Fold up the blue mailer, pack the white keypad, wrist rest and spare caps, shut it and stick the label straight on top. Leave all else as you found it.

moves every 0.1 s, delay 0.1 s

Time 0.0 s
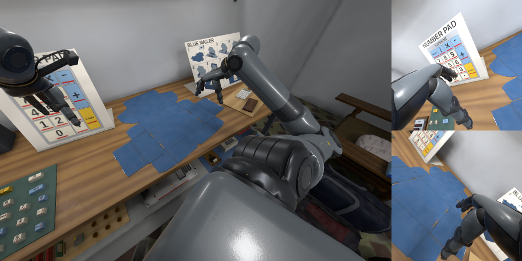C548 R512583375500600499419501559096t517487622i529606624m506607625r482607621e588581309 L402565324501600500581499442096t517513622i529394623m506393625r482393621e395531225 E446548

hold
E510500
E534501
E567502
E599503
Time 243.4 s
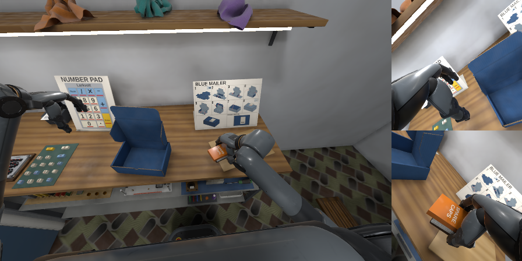C550 R527632329500600501456499590050t516512623i526578625m506578625r487542557e594613242 L392581333499600507505507400078t516500624i528406625m506406625r487460567e382594239 E494549

R454499483
R454499483500501501500
R454499484499501501500
R453499486499501501500
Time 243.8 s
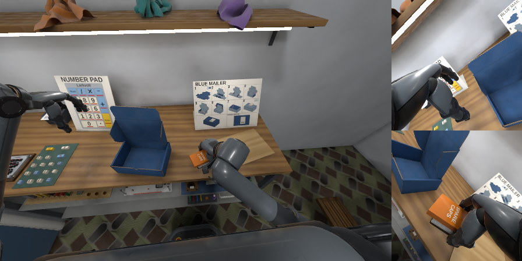C550 R507631321499600501458499591050t516512623i526578625m506578625r487542557e584619247 L392581333499600507504507400078t516500624i528406625m506406625r487460567e382594239 E494549

R453499487500501500500
R452499490500502500500
R452498493
R451497497500501501500
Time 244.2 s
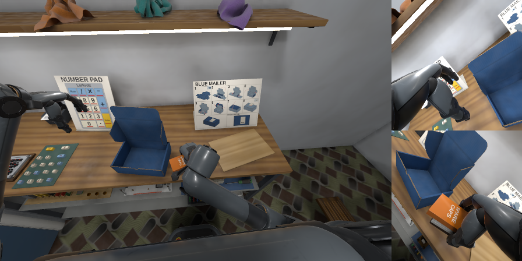C550 R486631316500600501460499592050t516512623i526578625m506578625r487542557e569623254 L392581333499600507504507400078t516500624i528406625m506406625r487460567e382594239 E494549

R451497500500502501500e468496533
R451497502500502501500e474487548
R452498504500502501500e474483547
R452498505499502501500e465485532
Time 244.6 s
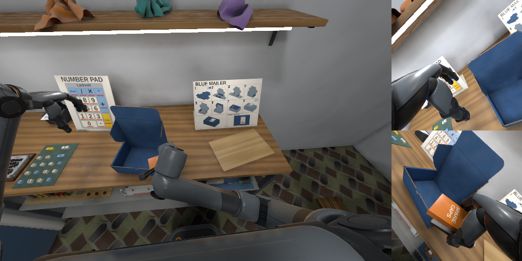C550 R465630316500600501463499593050t516512623i526578625m506578625r487542557e555621268 L392581333499600507505507400078t516500624i528406625m506406625r487460567e382594239 E494549

R451497504499502501500e458487517
R451497502500502501500e460483518
R451497502500502501500t503520497r500501499e465475528
R455499506500502501500e469471530
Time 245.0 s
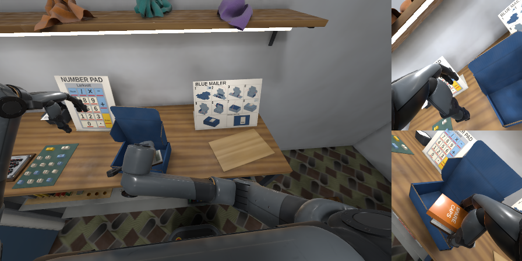C550 R443629317500600501466499594050t516512623i526578625m506578625r487542557e538615280 L392581333499600507505507400078t516500624i528406625m506406625r487460567e382594239 E494549

R461501510500503501500e471470525
R475506517e483474523
R491513525500501501500e499478524
R502517529e508482522
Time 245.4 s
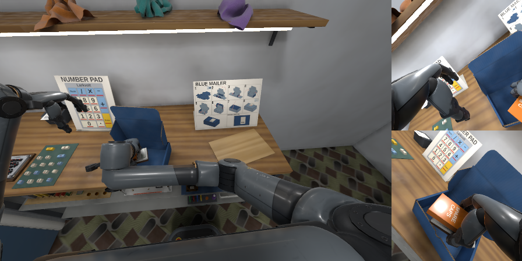C550 R429631323500600501469499595049t517512624i526578625m506578625r486543556e526602291 L392582333499600507505507400078t516500624i528406625m506406625r487460567e383594239 E494549

R504515527e508485518
R504510519e506490512
R502504508
hold
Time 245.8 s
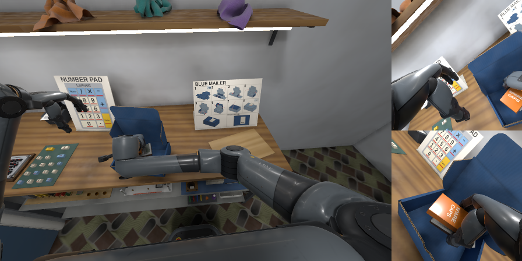C550 R430637332500600501470499595049t517512624i526578625m506578625r486543556e528595298 L392581333499600507504507400078t516500624i528406625m506406625r487460567e382594238 E494549

hold
hold
hold
Rt501520497
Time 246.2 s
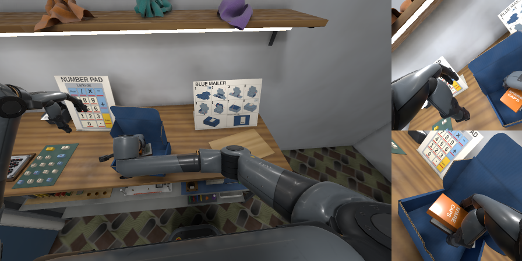C550 R430637332500600501470499595049t517512624i526578625m506578625r486543556e528595299 L392581333499600507504507400078t516500624i528406625m506406625r487460567e382594239 E494549

R500498500
hold
hold
hold
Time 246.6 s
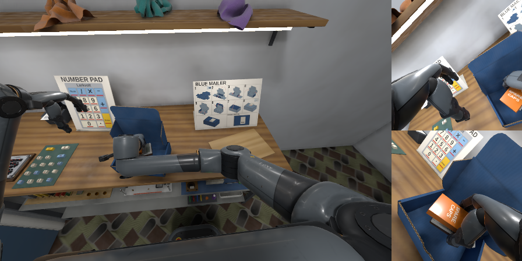C550 R430637332500600501470499595049t516512623i526578625m506578625r486543556e529595299 L392581333499600507504507400078t516500624i528406625m506406625r487460567e382594239 E494549

R501501500500501500500
R500508501500506500500e495496501
R498516503500511500500e490492502
R497521504500514500500e485490501
R498525504500515500500e483490499
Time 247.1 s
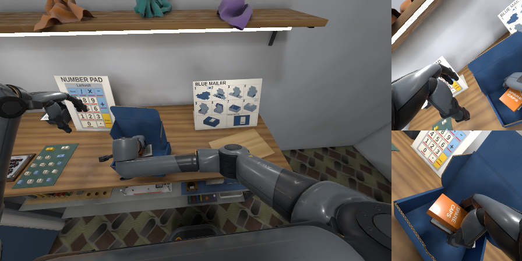C550 R429641333500600501478499598049t516512623i526578625m506578625r486543556e526594299 L392581333499600507504507400078t516500624i528406625m506406625r487460567e382594239 E494549

R499525503500511500500e487491500
R500523502500505501500e492493501
R501523502e494494502
R501522502e495495501
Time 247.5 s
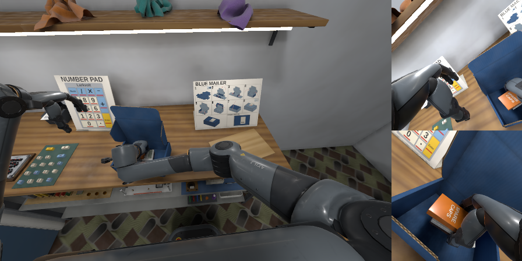C550 R429652334500600501494499600049t516512623i526578625m506578625r486543556e521590299 L392581333499600507505507400078t516500624i528406625m506406625r487460567e383594239 E494549

R500517501500500500500e495497500
R500511499e496497500
R500507499e497497500
R500505500e497497501
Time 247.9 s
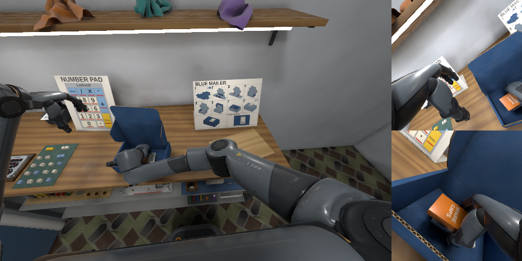C550 R429660335500600501494499600049t516512623i526578625m506578625r486543556e519588299 L392581333499600507504507400078t516500624i528406625m506406625r487460567e382594239 E494549

Re498498501
hold
hold
hold
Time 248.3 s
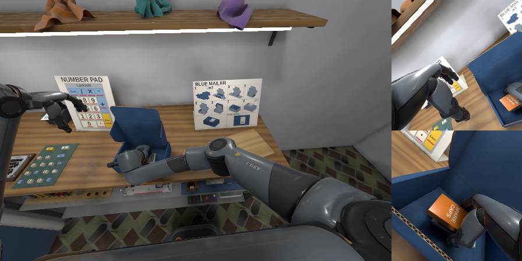C550 R428661335500600501494499600049t516512623i526578625m506578625r486543556e518587299 L392581333499600507504507400078t516500624i528406625m506406625r487460567e382594239 E494549

R500499500
hold
R500500500
hold
R500499500
hold
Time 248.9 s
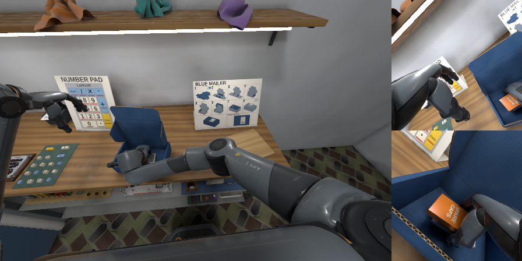C550 R428661335500600501494499600049t516512623i526578625m506578625r486543556e518587299 L392581333499600507504507400078t516500624i528406625m506406625r487460567e382594239 E494549

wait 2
Rt501519498m500491498
Rt500509499i500495499m500496499
Rt500499500i500501500m500500501
Rm500501500
Rt500499500i500502500m500502500
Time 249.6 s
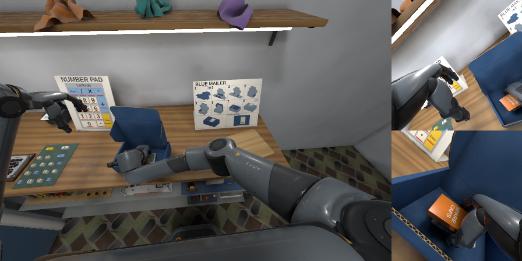C550 R428661335500600501494499600052t516510623i526579625m506579625r486543556e518587299 L392581333499600507504507400078t516500624i528406625m506406625r487460567e382594239 E494549

Rt500499500i500502500m500502499
Rt500497500i500503500m500503500
Rt501492500i501509500m500509500r500498504
Rt501491500i501511500m500511500r500499505
Rt501494500r500499505
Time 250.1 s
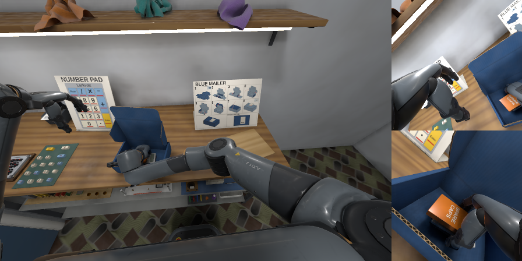C550 R428661335500600501494499600065t516504624i527586625m506586625r487542558e518587299 L392581333499600507504507400078t516500624i528406625m506406625r487460567e382594239 E494549

Rt500498500r500499506
Rr500499505
Rr500499504
R500492499e501492506
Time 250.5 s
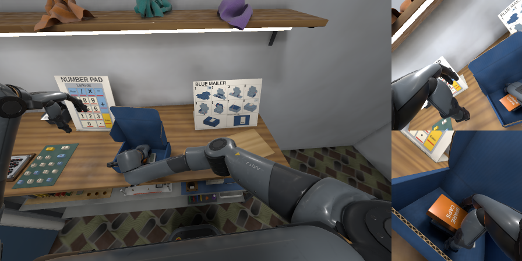C550 R428661335500600501494499600075t517501624i528592625m506592624r487541565e518587299 L392581333499600507504507400078t516500624i528406625m506406625r487460567e382594239 E494549

R501479498r500500501e503480514
R501469497e503472518
R500466496e502471516
R499459493e502468515 L501499500500501500500
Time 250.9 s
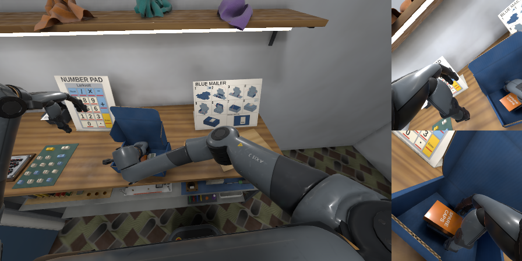C550 R429651334500600501494499600075t516501624i528592625m506592624r487540566e519580304 L392581333499600507504507400078t516500624i528406625m506406625r487460567e382594239 E494549

R499448488e503467514 L501499500500504500500
R503442485500498500500e508471514 L508492504500510500500
R508441485501495500500e517472515 L520482510500519500500
R518444487502493500500e526473516 L527476513500521500500
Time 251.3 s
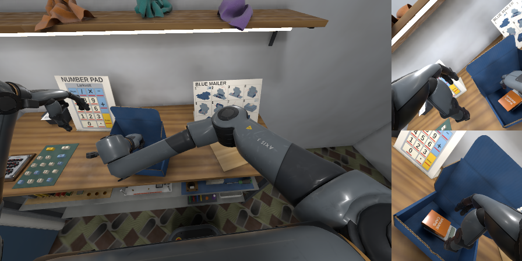C550 R430629329499600502492498600075t516501624i528592625m506592624r487540566e522567311 L395579334500600507493507400078t516500624i528406625m506406625r487460567e382594241 E494549

R529448489503492500500 L528475514500516500500
R536450492503491500500 L521481510500509500500
R540453494503491500500 L509491504
R542456499503491499500e548478508
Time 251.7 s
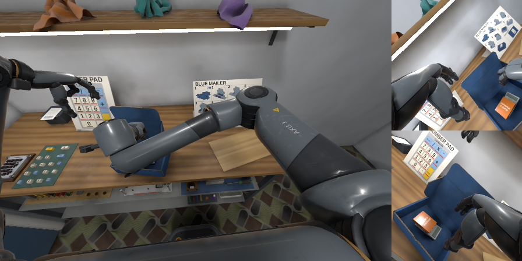C550 R442606325497600506479493598075t516501624i528592625m506592624r487540566e535556317 L404570339501600506473506404078t516500624i528406625m506406625r487460567e380587251 E494549

R544460508502491499500e555479503 Le501501500
R546465518501492500500e559491498
R548470526501493500500
R548475531502493500500
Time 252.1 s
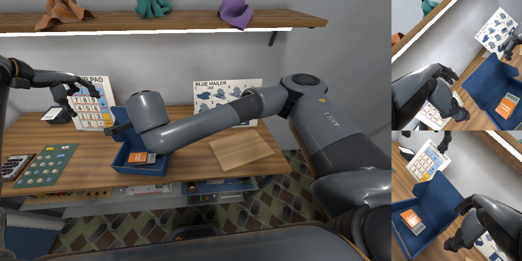C550 R462590330496599509467490594075t516501624i528592625m506592624r487540566e560549319 L404570339502600507473507404078t516500624i528406625m506406625r487460567e381587252 E494549

R546476534502493500500
R545478535502494500500
R545480536501495500500e546490476
R541483534501495500500e539488476
